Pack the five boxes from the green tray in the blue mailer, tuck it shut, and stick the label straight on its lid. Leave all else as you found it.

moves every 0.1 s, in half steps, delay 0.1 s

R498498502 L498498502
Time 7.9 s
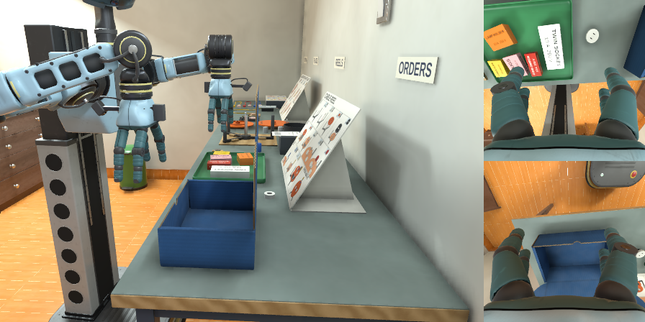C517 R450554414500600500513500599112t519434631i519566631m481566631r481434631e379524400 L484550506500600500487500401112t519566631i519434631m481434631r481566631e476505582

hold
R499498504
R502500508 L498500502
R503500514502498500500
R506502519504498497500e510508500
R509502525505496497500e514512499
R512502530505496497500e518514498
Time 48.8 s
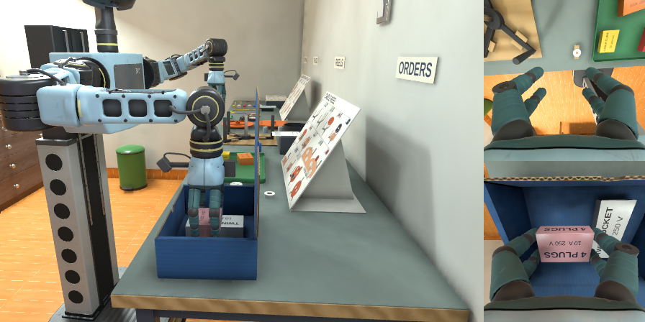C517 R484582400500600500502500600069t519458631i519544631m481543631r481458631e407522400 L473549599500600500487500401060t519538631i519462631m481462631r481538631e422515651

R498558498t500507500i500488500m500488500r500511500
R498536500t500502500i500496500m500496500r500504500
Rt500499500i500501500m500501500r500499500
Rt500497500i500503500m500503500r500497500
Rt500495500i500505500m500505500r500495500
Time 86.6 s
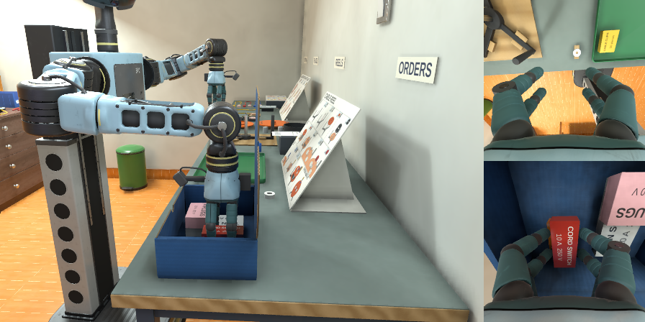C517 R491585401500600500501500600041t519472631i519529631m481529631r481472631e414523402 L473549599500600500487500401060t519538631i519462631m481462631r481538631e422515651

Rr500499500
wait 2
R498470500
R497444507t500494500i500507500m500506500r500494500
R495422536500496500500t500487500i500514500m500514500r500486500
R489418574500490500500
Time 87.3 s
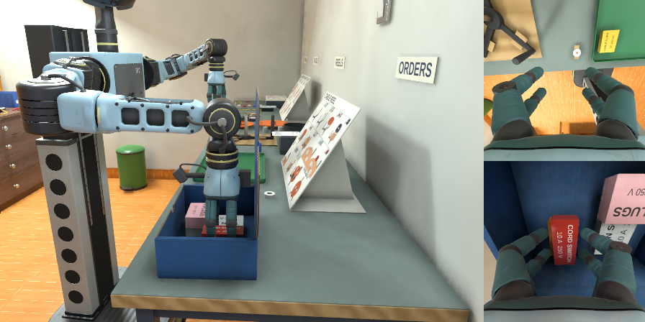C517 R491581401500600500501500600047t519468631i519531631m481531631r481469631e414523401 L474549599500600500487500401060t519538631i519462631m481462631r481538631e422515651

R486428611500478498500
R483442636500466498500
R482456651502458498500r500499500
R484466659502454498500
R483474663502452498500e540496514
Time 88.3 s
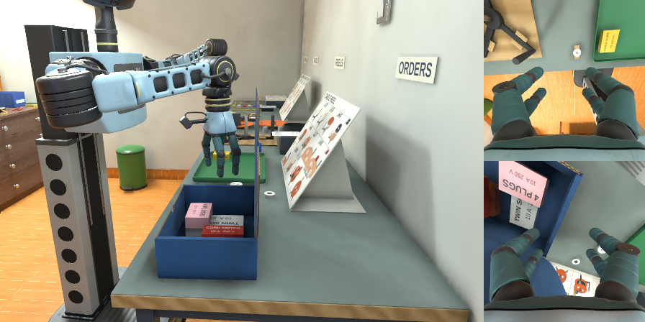C517 R487565451504600500457501590071t519457631i519544631m481544631r481456631e424520405 L473549599500600500487500401060t519538631i519462631m481462631r481538631e422515651

R492506667504450497500
R493508665504452497500e592506577
R493510665505452497500e590506588
R495512664505452497500e585506595
R493514665505452497500e581508606
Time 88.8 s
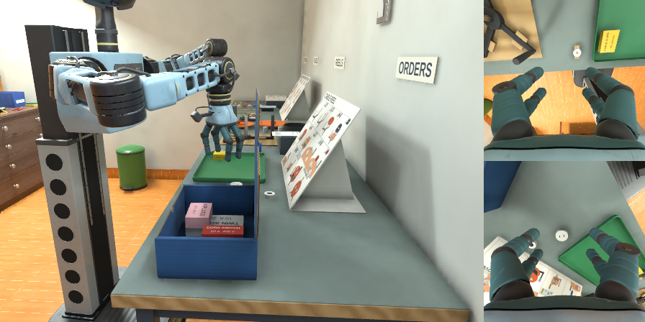C517 R486566482504600503430501572071t519457631i519544631m481544631r481456631e441522418 L474549599500600500487500401060t519538631i519462631m481462631r481538631e422515651

R493516665505452497500e575508613
R491518663505452497500e565508615
R489518664505452497500
R487518664507452496500
R483520663506452499500
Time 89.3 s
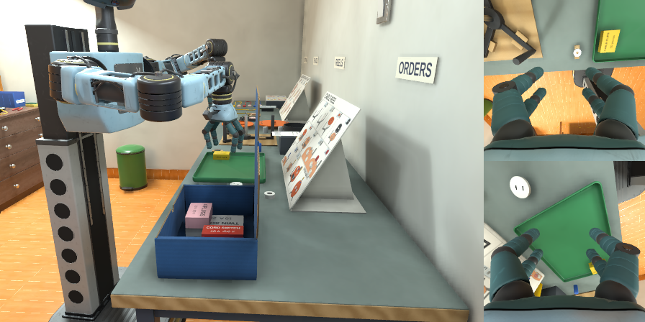C517 R485569514504600506411500546071t519457631i519544631m481544631r481456631e456523439 L474549599500600500487500401060t519538631i519462631m481462631r481538631e422515651

R480520661506452499500
R480522661506452499500
R480522657507456496500
R478522650505464497500
R478518629505476497500
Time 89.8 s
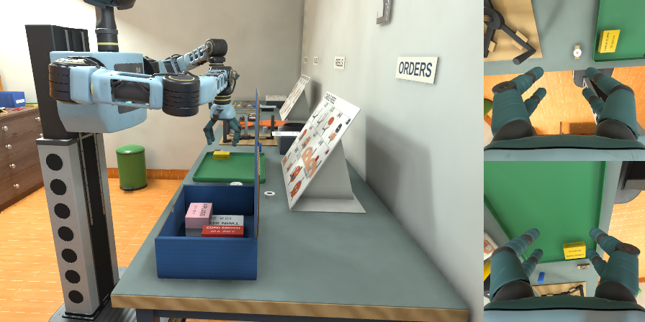C517 R482573545501600510401499516071t519457631i519544631m481544631r481456631e461525466 L474549599500600500487500401060t519538631i519462631m481462631r481538631e422515651

R483514604
R487508566
Re493496536
R497502513
hold
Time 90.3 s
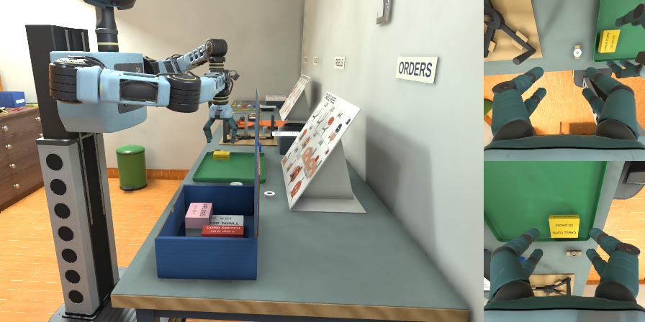C517 R480575564501599512400500506071t519457631i519544631m481544631r481456631e459525484 L473549599500600500487500401060t519538631i519462631m481462631r481538631e422515651

hold
hold
R498520500
R498540498
R498558498
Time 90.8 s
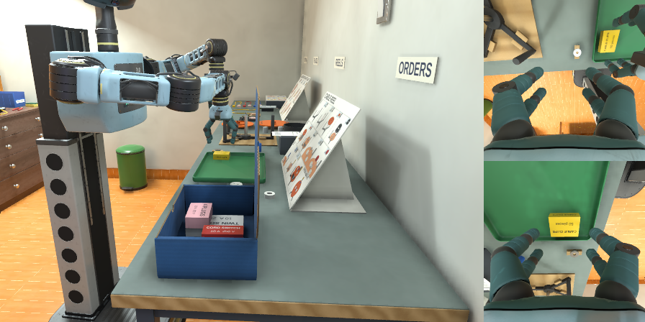C517 R480578565501599512400500506071t519457631i519544631m481544631r481456631e459526484 L473549599500600500487500401060t519538631i519462631m481462631r481538631e422515651

R498562498
R498562498
R498556498t500506500i500494500m500494500r500505500
R498540498
R498522498t500506500i500494500r500505500
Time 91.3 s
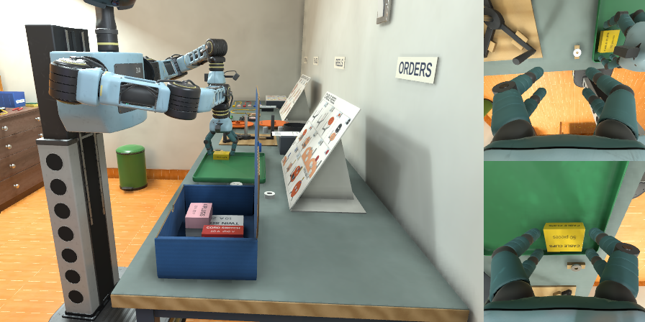C517 R480589565501599512400500506066t519460631i519541631m481542631r481458631e458531484 L474549599500600500487500401060t519538631i519462631m481462631r481538631e422515651

Rt500505500i500495500m500495500r500505500
Rt500505500i500495500m500495500r500505500
Rt500500501i500500501m500495500r500505500
R498500498t500501500i500499500m500499500r500501500
Rt500505500i500493500m500494500r500506500
Rt500509499i500486499m500488499r500512499
Rt500511498i500483497m500483497r500516497
hold
R497500496
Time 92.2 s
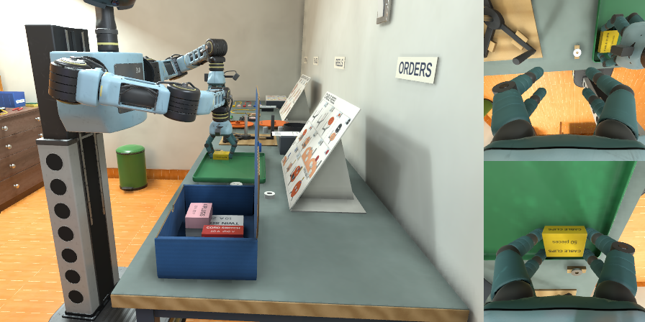C517 R480591565501599512400500506054t519465631i519536631m481535631r481465631e458532485 L474549599500600500487500401060t519538631i519462631m481462631r481538631e422515651

Rm500485498
Ri500485498
R497500496
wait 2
R498470498
R498442492e509466494
R499420467500504500500e515458466
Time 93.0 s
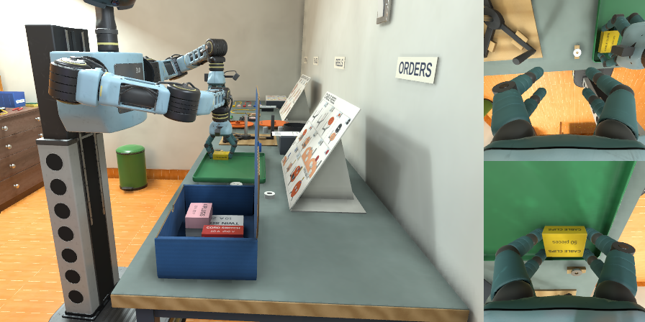C517 R479589565501599512400500506054t519465631i519536631m481535631r481465631e458531484 L474549599500600500487500401060t519538631i519462631m481462631r481538631e422515651

R500416433500510500500e520464437
R502430393500524500500e519474394
R504448360500538500500
R506464340500548500500
R506472331498554502500
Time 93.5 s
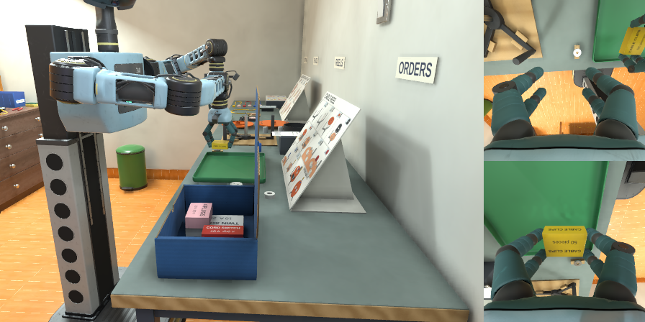C517 R480577552503599512401501515054t519465631i519536631m481535631r481465631e461526470 L473549599500600500487500401060t519538631i519462631m481462631r481538631e422515651

R505478329498556502500
R505480329498558502500
R505480329498558502500
R505480327498558500500e437490364
R507480327498558500500e426486370
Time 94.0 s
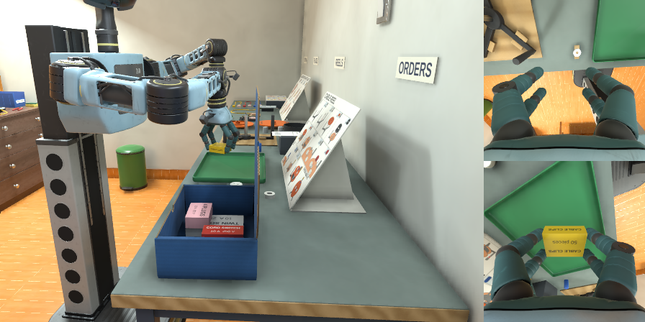C517 R482571517507599511415500553054t519465631i519536631m481535631r481465631e454526435 L474549599500600500487500401060t519538631i519462631m481462631r481538631e422515651

R505480327498558500500
R505480329498560502500
R505480329498560502500
R507480327498558502500
R507480327498558500500
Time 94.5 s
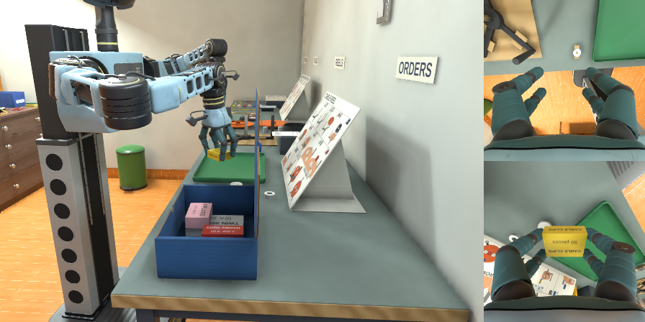C517 R484568484510599508441500581054t519465631i519536631m481535631r481465631e436523414 L473549599500600500487500401060t519538631i519462631m481462631r481538631e422515651

R505482327498558500500
R505482327498558500500
R507484327498558500500
R507486329498558500500
R508492331498554500500
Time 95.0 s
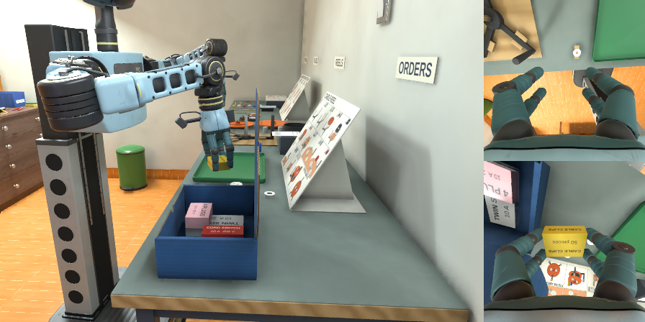C517 R485565455512599504472499596054t519465631i519536631m481535631r481465631e421521404 L473549599500600500487500401060t519538631i519462631m481462631r481538631e422515651

R507498337498548500500
R505506358498534500500
R503512387
R501510426498510498500
hold
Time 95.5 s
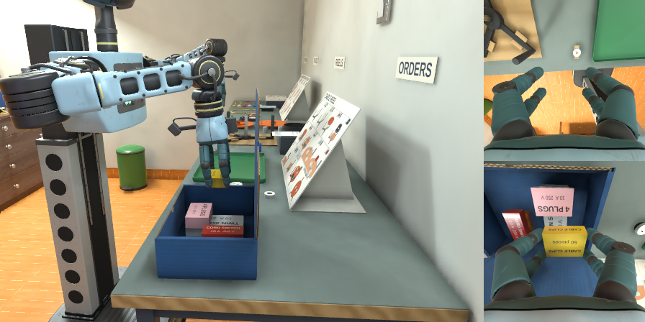C517 R487564426512599501500499600054t519465631i519536631m481535631r481465631e409520400 L473549599500600500487500401060t519538631i519462631m481462631r481538631e422515651

R499502484
hold
hold
hold
hold
hold
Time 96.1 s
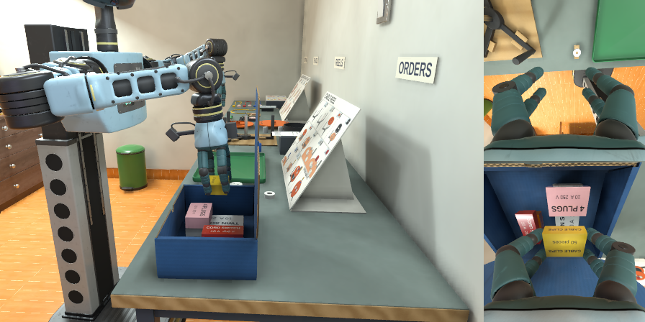C517 R487565421512599499502500600054t519465631i519536631m481535631r481465631e408520399 L473549599500600500487500401060t519538631i519462631m481462631r481538631e422515651

R498498502
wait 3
R507516505e508498500
R516538507
R524558509
R526572509
R520574508
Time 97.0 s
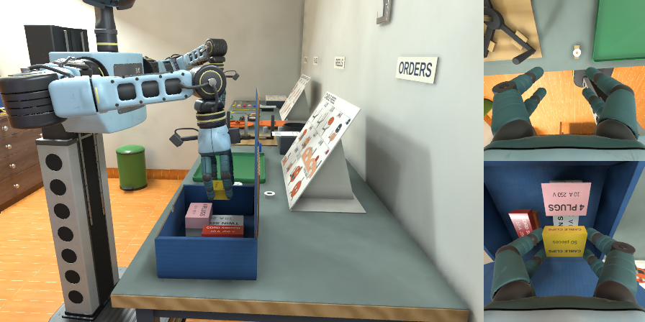C517 R489570422512599499502500600054t519465631i519536631m481535631r481465631e410520400 L473549599500600500487500401060t519538631i519462631m481462631r481538631e422515651

R513568505
R505556503
R500544502t500507499i500488498m500488498r500511499
R498528500t500502500i500496500m500496500r500504500
R498516500t500499500i500501500m500501500r500499500
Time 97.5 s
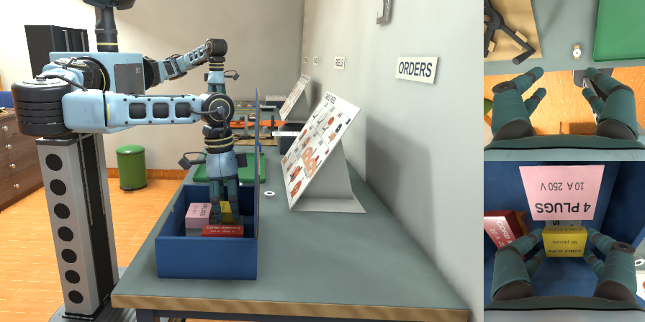C517 R492582423512599499502500600054t519465631i519536631m481535631r481465631e412524401 L473549599500600500487500401060t519538631i519462631m481462631r481538631e422515651

Rt500497500i500503500m500503500r500497500
Rt500495500i500505500m500505500r500495500
Rt500493500i500507500m500507500r500493500
Rt500495500i500504500m500504500r500495500
Rr500498500
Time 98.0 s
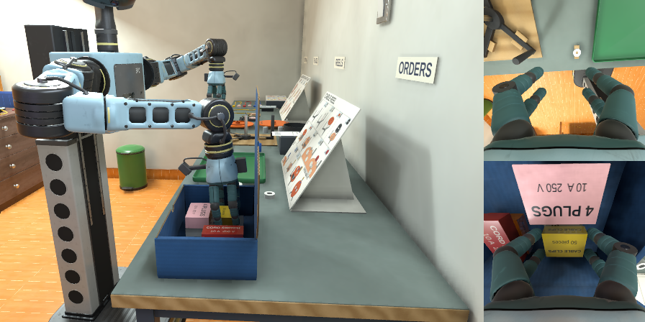C517 R492585423512599499502500600065t519460631i519541631m481541631r481460631e412524401 L473549599500600500487500401060t519538631i519462631m481462631r481538631e422515651

hold
hold
R498468500 L523498483500484502500t500488500i500512500m500512500r500488500
R494436501500492500500 L549498469499466504500
R482406512502470498500 L570504465500442508500t500488500i500512500m500512500r500488500
R470392525501444496500t500507501i500494500m500494500r500506500 L579512476498422511500t500488500i500512500m500512500r500488500
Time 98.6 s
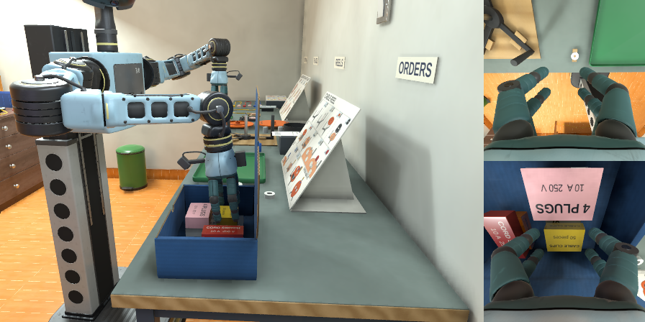C517 R492578423513599500498500600069t519457631i519543631m481542631r481458631e411523401 L479549595498600500501500400038t519527631i519473631m481473631r481527631e430515649

R459400549501420496500t500513501i500488500m500488500r500512500 L579514498498408511500t500489500i500512500m500512500r500488500
R456414572501406494500t500512500i500488500m500488500r500512500 L581510518496402511500t500496499i500506499m500506499r500494499
R458434592501398494500t500512500i500488500m500488500r500512500 L595498523494398509500t500486495i500521492m500521492r500479492
R466446603503396495500t500513500i500488500m500488500r500512500e515486501 L610488520494398509500t500496499i500506498m500506498r500494498
R482450608504396497500t500512500i500488500m500488500r500512500 L624480509491396508500t500488496i500517493m500517493r500483493
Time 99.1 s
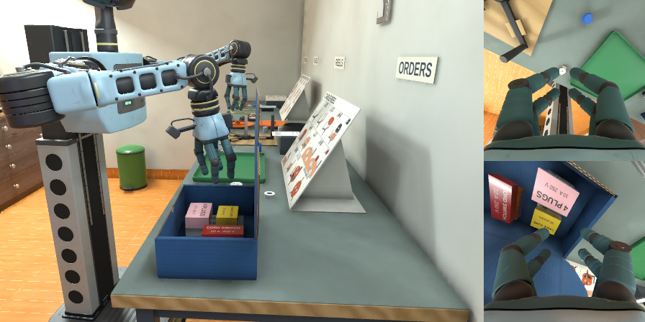C517 R485562437514599508443501582036t519475631i519528631m481527631r481473631e408519400 L496550597491599493560499420003t519511628i519492627m481492627r481508627e441515644

R498446607505396497500t500506500i500488500m500488500r500512500 L629476502491396508500t500502502i500499502m500499502r500501502e577484447
R512446608505396497500t500506500i500494500m500494500r500506500 L630474498491396506500t500505503i500492504m500492504r500508504
R521446610506398499500i500495500m500495500r500505500 L628472498491402504500
R523452603506416499500t500505498i500495498m500495498r500505498 L616472500492418502500
R523462591504436499500t500501500i500499500m500499500r500501500 L598474500494440499500
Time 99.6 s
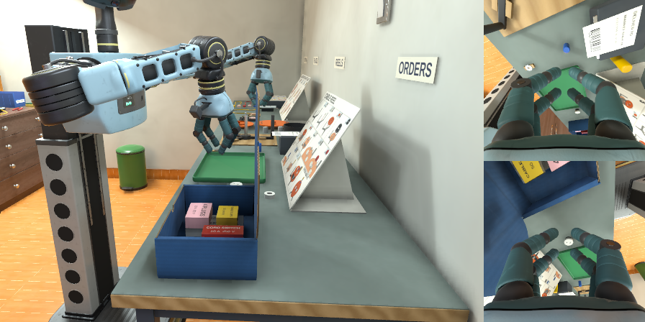C517 R486553455507598518406501534016t519485631i519517631m481516631r481484631e419518403 L519545596493598482595501468011t519514631i519487630m481487631r481514630e453513635

R515476562504462499500i500499500m500499500r500501500 L564482501498464498500
R507486533502480500500 L533488501
hold
hold
L500498500500498498500
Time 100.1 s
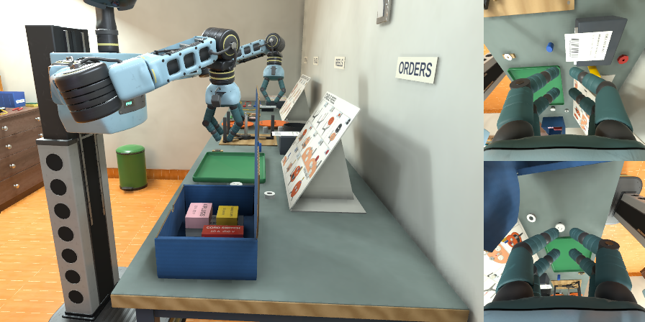C517 R489549465503598520401500512014t519485631i519515631m481515631r481485631e429518408 L530543596497598480599500488013t519515631i519485631m481485631r481515631e460511628

R498500500
hold
B500496500
B500489501
B500480502
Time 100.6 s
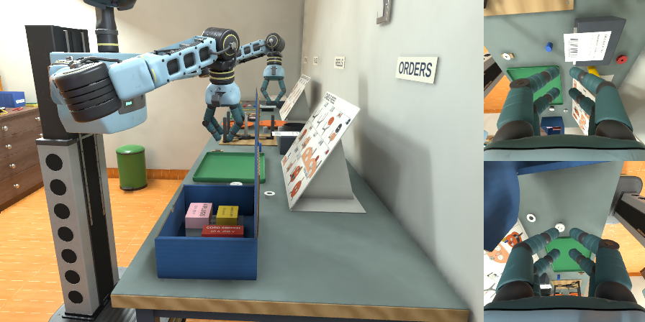C517 R489549465503598520401500512014t519485631i519515631m481515631r481485631e429518408 L530543596498598479599500488013t519515631i519485631m481485631r481515631e460511628

B499472503
B499464504
B499456505
B500450505
B500444506
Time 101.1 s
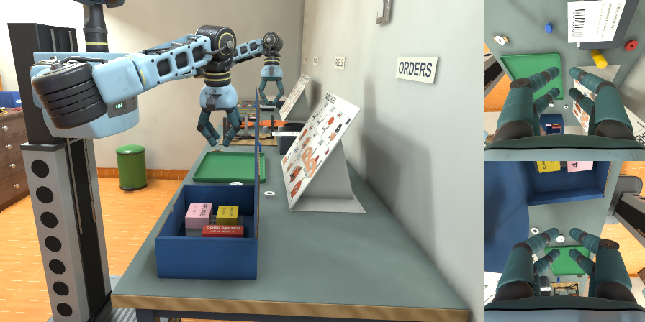C517 R487549449503598521401500511014t519485631i519515631m481515631r481485631e428518393 L526543580498598479599500490013t519515631i519485631m481485631r481515631e457511613

L497498496 B499439506
B499434507
B499431507
B499428508
B499426508
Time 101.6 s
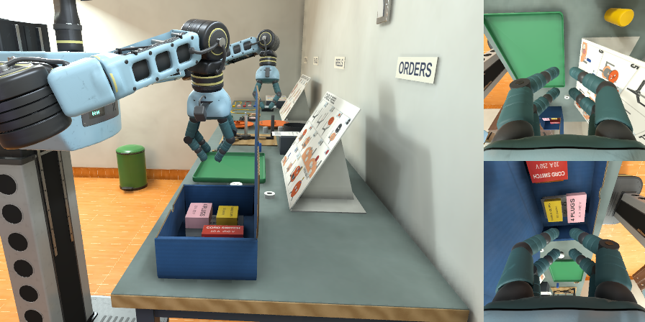C517 R484549418502598521400500509014t519485631i519515631m481515631r481485631e427518362 L520543550499598479600500492013t519515631i519485631m481485631r481515631e450511583

B499425508
B499426507
B499427507
B499429507
B499432507
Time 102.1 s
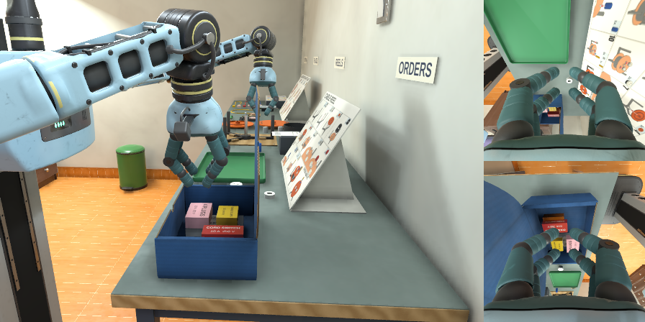C517 R482549382502598521400500506014t519485631i519515631m481515631r481485631e427518326 L515543516499598479600500495013t519515631i519485631m481485631r481515631e444511547

B500437507
B500442506
B499447506
B499453505
B499460504
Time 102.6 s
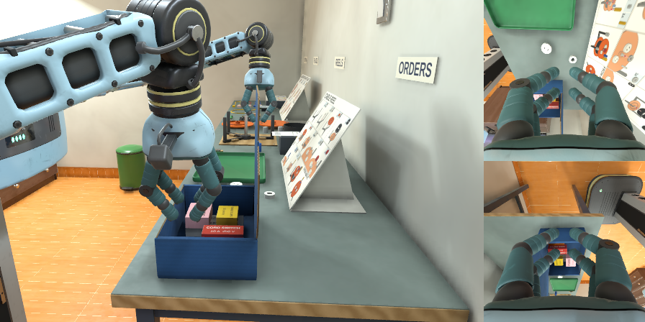C517 R481549354501598521400500504014t519485631i519515631m481515631r481485631e427518295 L511543488500598479600500497013t519515631i519485631m481485631r481515631e439511516

B500468503
B500476503
B500484502
hold
hold
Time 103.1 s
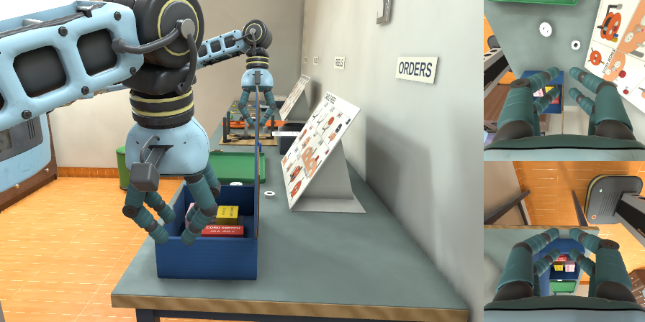C517 R481549341501598521400500503014t519485631i519515631m481515631r481485631e428518280 L509543476500598479600500498013t519515631i519485631m481485631r481515631e437511501

hold
hold
hold
hold
R516494507 L496498480
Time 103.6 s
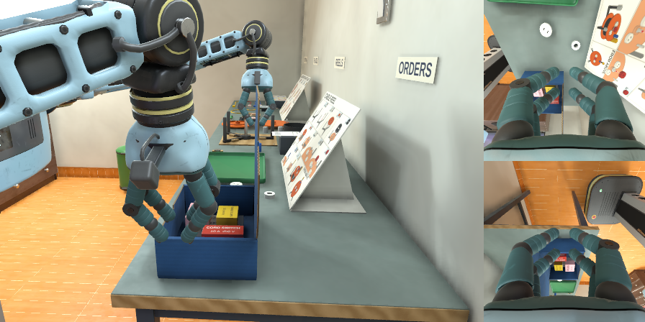C517 R481549342501598521400500503014t519485631i519515631m481515631r481485631e428518280 L509543476500598479600500498013t519515631i519485631m481485631r481515631e437511501

R537490519 L493498467
R564482534 L492498453500502500500
R584480542 L492498451
R593476546 L494498462
R593476546
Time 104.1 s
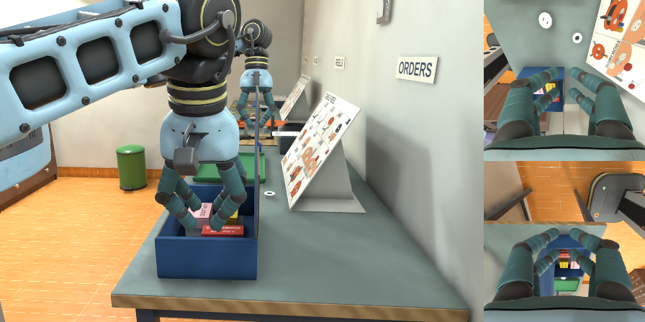C517 R491546347500598521400500502014t519485631i519515631m481515631r481485631e434517286 L508543470500598479600500498013t519515631i519485631m481485631r481515631e437511501

R582478540500502498500 L496498491
R566482533
R541488522
hold
hold
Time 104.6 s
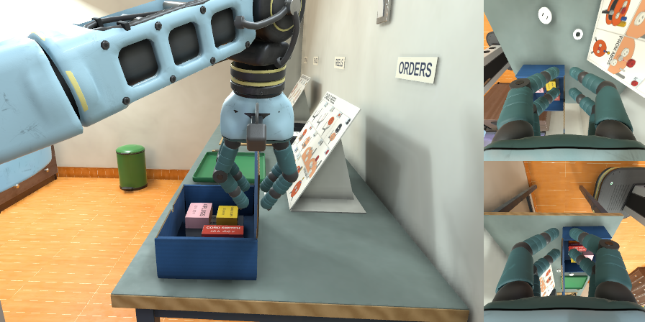C517 R505543354500598521400500503014t519485631i519515631m481515631r481485631e445514300 L508543468500598479600500497013t519515631i519485631m481485631r481515631e438511500

hold
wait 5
L496498501
hold
hold
hold
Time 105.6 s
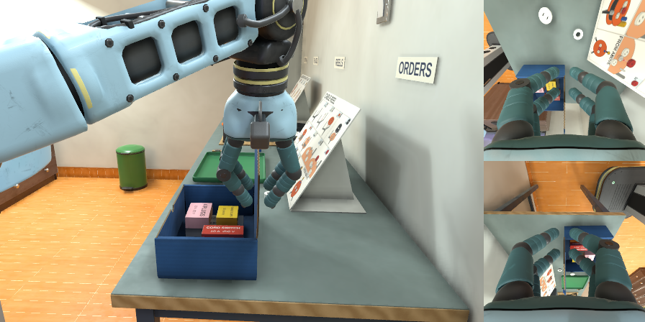C517 R505543354501598521400500503014t519485631i519515631m481515631r481485631e445514300 L508543468500598479600500497013t519515631i519485631m481485631r481515631e438511500

hold
R499498523 L497498474
R500498549e517490533 L497498447
R501498573 L496498423
R501500584 L497500415500498500500
R500500578500506500500 L494500424500490500500
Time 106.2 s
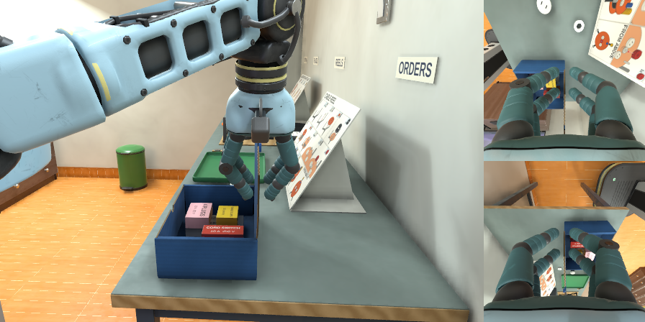C517 R506543363501598521400500503014t519485631i519515631m481515631r481485631e448512306 L508543459500598480600500497013t519515631i519485631m481485631r481515631e440511498

R497498564500518500500 L493500438500478500500
R494498542502542500500 L491498459500456500500
R491498524502566500500 L489498476500432500500
R482498512502584500500 L481498486500414498500
R473498510500594500500e489494478 L471498490498406498500
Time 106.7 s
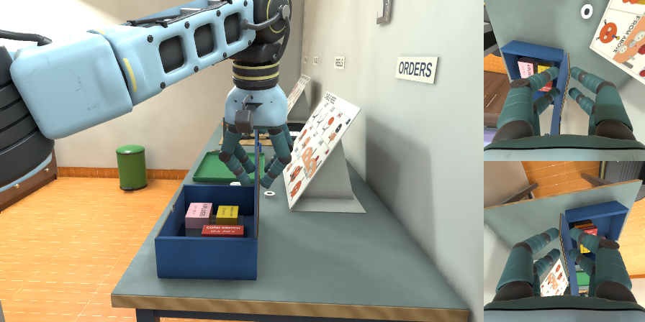C517 R506543371505598520403500526014t519485631i519515631m481515631r481485631e450512310 L507543451505598481598500522014t519515631i519485631m481485631r481515631e441511497

R468498511500598500500 L467498487498402498500
R464498516500600500500t500501499 L464498485498400500500
R466500521502602500500 L465498479498398500500t500498499
R468500525502602500500 L468498476498398500500
R471498528502602500500t500505498 L472498471498398500500t500496498m500502500e503488495
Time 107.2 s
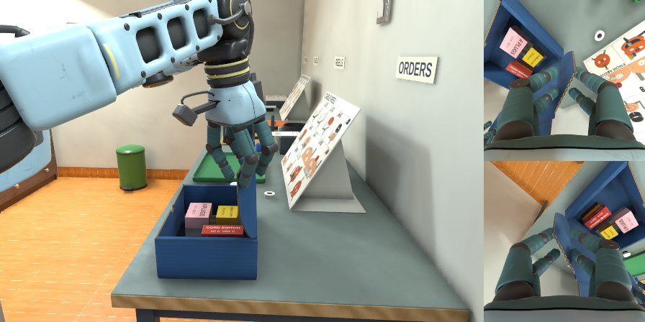C517 R500543374517598512439500579017t519481632i519515631m481516631r481485631e448511307 L502543449517598487564499577017t519518632i519485631m481484631r481515631e436511502

R476498532502602500500t500506498 L475498468498398500500t500495498e510482488
R481498535500602500500m500498499 L478500464500398500500
R485498536500602502500t500504499i500499500m500497499r500501500e516482556 L482498463500400500500t500494498m500502499
R488498533500594500500t500505498i500494498m500493498r500506498e514480556 L488498464500406500500m500501499
R494498530500584500500t500507497i500489496m500489496r500511496 L493498467500418500500m500499500
